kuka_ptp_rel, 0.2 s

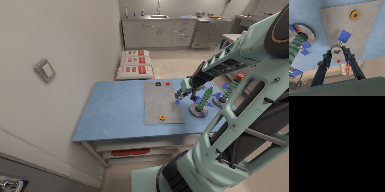R joints 68 15 41 124 7 23 -36, 468 -192 181, 42 0 -91, -1 100 0, 41. Torso joints 341. Base. Camera 1 123 680, 70 -10 -71, -15 -99 0

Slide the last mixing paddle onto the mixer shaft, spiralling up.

PTP_REL {A1 -4.27, A2 -4.01, A3 -6.31, A4 -3.67, A5 -3.17, A6 4.32, A7 14.38}
GRIP(31.3)
